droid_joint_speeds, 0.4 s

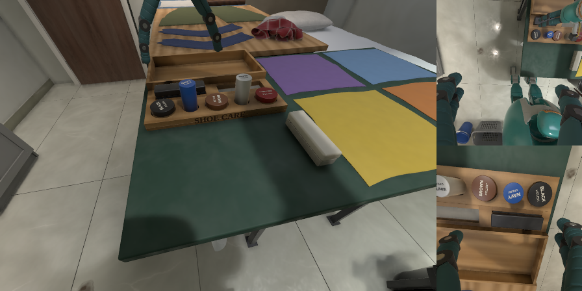R joints 97 24 -85 56 97 -81 -47, 559 -22 924, 1 0 -100, -14 99 0, 126, tips 0 -75 145, 12 74 146, -12 74 147. L joints 114 63 -60 92 -63 116 -26, 400 182 1254, 0 0 -100, 0 -100 0, 126, tips 0 75 145, 12 -74 147, -12 -74 147. Torso joints 486. Base. Head -12 48. Camera 185 -16 1041, 65 -14 -74, -21 -98 0

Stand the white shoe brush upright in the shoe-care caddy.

[-0.08, 0.44, 0.03, 0.73, -0.08, 0.04, -0.33, 0.00, 0.000, 0.000, 0.000, 0.000, 0.000, 0.000, 0.000, 0.000, 0.000, 0.00, 0.00, 0.00, 0.00, 0.00, 0.00, 0.00, 0.00, 0.000, 0.000, 0.000, 0.000, 0.000, 0.000, 0.000, 0.000, 0.000, 0.000, 0.000, 0.000, 0.000, 0.00, 0.00]
